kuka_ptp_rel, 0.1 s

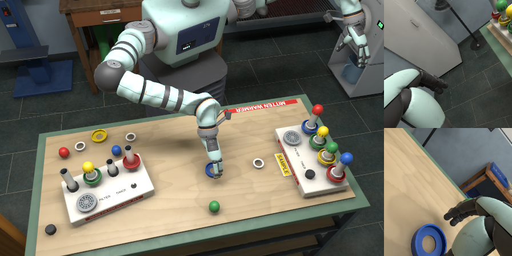R joints 110 69 -102 108 84 -78 115, 587 -230 907, -1 0 -100, 94 -34 -1, 64, tips 12 1 105, 20 78 106, 6 78 105. L joints 98 95 -65 103 -116 84 -169, 553 359 1072, 0 0 -100, -100 0 0, 81, tips 13 10 103, 18 -89 104, 3 -90 105. Torso joints 173. Base. Camera 1020 -585 1806, -52 33 -79, 53 85 0

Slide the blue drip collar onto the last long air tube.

R: PTP_REL {A1 0.61, A2 -0.10, A3 -1.64, A4 0.55, A5 -1.68, A6 1.34, A7 1.22}
R: GRIP(64.7)
L: PTP_REL {A1 0.20, A2 0.04, A3 0.07, A4 -0.04, A5 0.01, A6 0.23, A7 -0.14}
SET_torso({t1 -1.0})
